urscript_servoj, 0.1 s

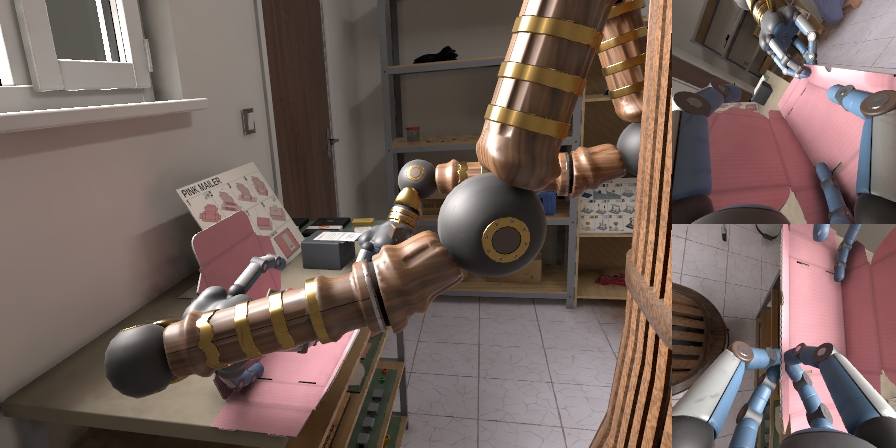R joints 6 -25 -6 114 30 -72 32, 432 -82 38, 31 51 -80, 80 -60 -7, 5, tips 0 -13 175, 12 0 174, 3 11 175, -10 -1 174. L joints 6 11 11 67 68 -106 -30, 558 96 100, -9 -96 -26, -97 14 -20, 162, tips 0 91 178, 90 0 179, 0 -91 179, -91 0 179. Torso joints 578. Base. Camera 202 806 454, 29 -92 -25, -96 -28 -8
servoj([0.1095, -0.4312, -0.1018, 1.9859, 0.5315, -1.2495, 0.5519]) # right
rq_move(248) # right
set_thumb([0.000, -0.013, 0.175]) # right
set_index([0.012, 0.000, 0.174]) # right
set_middle([0.003, 0.011, 0.175]) # right
set_ring([-0.010, -0.001, 0.174]) # right
servoj([0.0975, 0.1906, 0.1901, 1.1678, 1.1822, -1.8573, -0.5241]) # left
rq_move(44) # left
set_thumb([0.000, 0.091, 0.178]) # left
set_index([0.090, 0.000, 0.179]) # left
set_middle([0.000, -0.091, 0.179]) # left
set_ring([-0.091, 0.000, 0.179]) # left
set_torso([0.578])
set_base([0.000, 0.000, 0.0000])

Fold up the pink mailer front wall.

servoj([0.1107, -0.3249, -0.1210, 1.9572, 0.4858, -1.4537, 0.7015]) # right
rq_move(255) # right
set_thumb([0.000, 0.004, 0.163]) # right
set_index([-0.016, -0.002, 0.154]) # right
set_middle([-0.003, -0.014, 0.156]) # right
set_ring([0.014, 0.000, 0.156]) # right
servoj([0.1002, 0.1976, 0.1914, 1.1326, 1.1764, -1.8587, -0.5246]) # left
set_index([0.091, 0.000, 0.179]) # left
set_middle([0.000, -0.090, 0.179]) # left
set_ring([-0.133, 0.007, 0.163]) # left
set_torso([0.577])
